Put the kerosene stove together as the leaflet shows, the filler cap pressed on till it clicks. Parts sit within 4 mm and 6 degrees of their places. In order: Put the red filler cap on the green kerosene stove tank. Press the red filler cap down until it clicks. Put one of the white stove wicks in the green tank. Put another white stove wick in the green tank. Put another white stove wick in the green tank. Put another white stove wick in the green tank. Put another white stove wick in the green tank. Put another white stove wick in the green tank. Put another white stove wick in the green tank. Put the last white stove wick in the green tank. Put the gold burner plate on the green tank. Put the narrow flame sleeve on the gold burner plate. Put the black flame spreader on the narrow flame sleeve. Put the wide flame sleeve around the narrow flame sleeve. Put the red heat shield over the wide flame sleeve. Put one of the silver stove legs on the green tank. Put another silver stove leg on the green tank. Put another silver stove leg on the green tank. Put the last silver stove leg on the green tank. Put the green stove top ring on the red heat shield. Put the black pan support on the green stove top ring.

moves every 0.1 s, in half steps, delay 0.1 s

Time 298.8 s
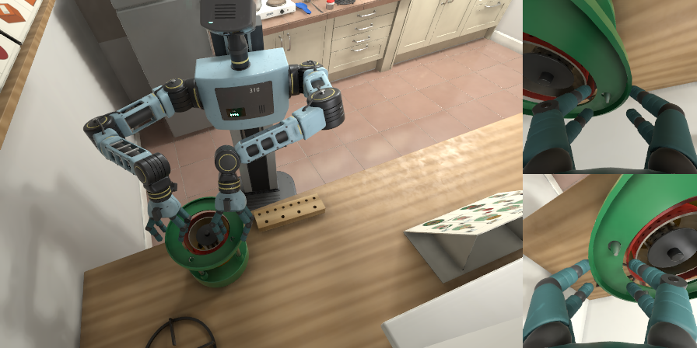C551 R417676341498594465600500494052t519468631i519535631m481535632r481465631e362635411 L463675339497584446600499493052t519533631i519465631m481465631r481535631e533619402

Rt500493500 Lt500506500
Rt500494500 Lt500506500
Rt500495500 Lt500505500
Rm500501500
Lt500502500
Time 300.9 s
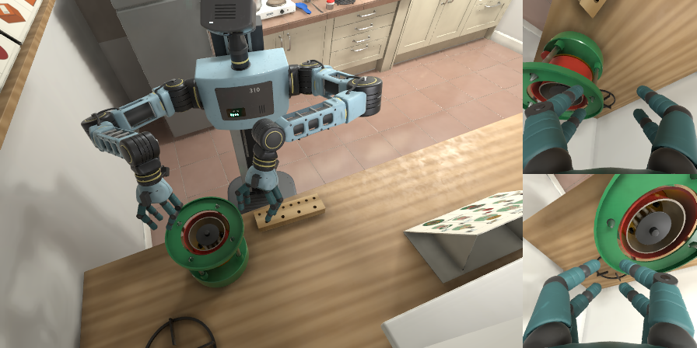C551 R418657341498594465600499493021t519481630i519518630m481519631r481482630e364629409 L486663354478591464584499446070t519543631i519457631m481457631r481543631e567619414

R501498502i500502501 L625516584517562486500
L623512586516560485500
L616508584514556486500
Rr500499500 L606506577511552486500
L588504565510544487500
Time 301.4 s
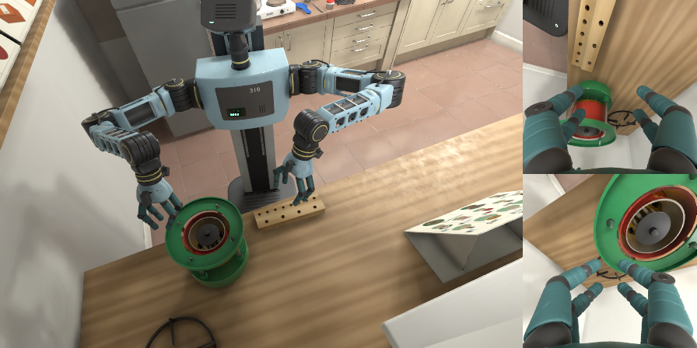C551 R418657341498594465600499493021t519481631i519519631m481519631r481482631e365629409 L508666368475595481559500419070t519543631i519457631m481457631r481543631e582623426

L570504552508534488500
L550502537507524492500
hold
hold
L504500505
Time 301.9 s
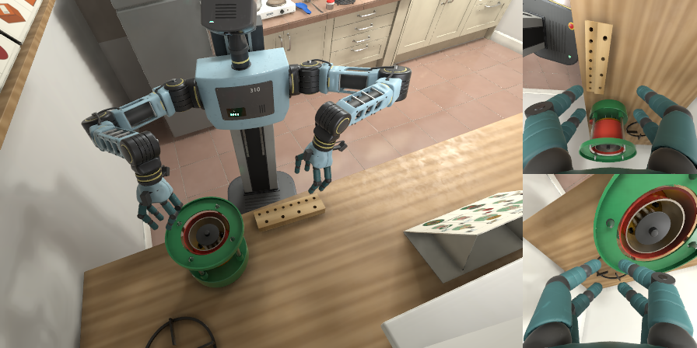C551 R418657341498594465600500493022t519481631i519519631m481519631r481481631e365629409 L522666378477597491540500408070t519543631i519457631m481457631r481543631e589626435

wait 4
R501498502 L501500502
hold
hold
hold
B501497503
B504487511
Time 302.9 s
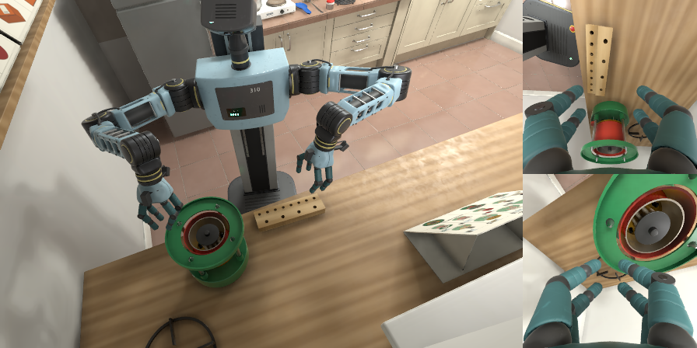C551 R418657341498594465600500493022t519481631i519519631m481519631r481481631e365629409 L522667378478597491539501408070t519543631i519457631m481457631r481543631e589626435

B508472523
R493502501 B512458534
L489498499 B515448542
R493502501 B517443547
B518441549
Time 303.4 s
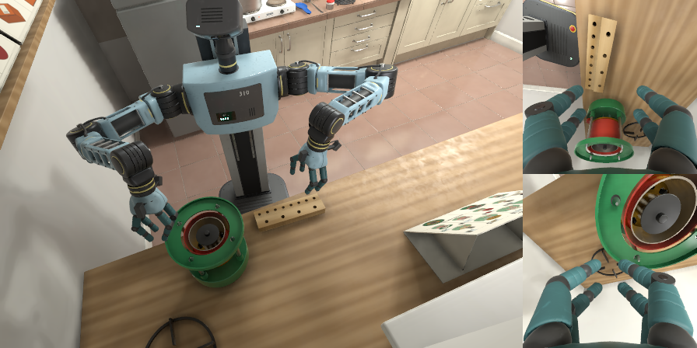C551 R416657331501594465600500502022t519481631i519519631m481519631r481481631e356629394 L516667377479597489547501412070t519543631i519457631m481457631r481543631e578626440

B517444547
B514451541
B511462532
B507475521
hold
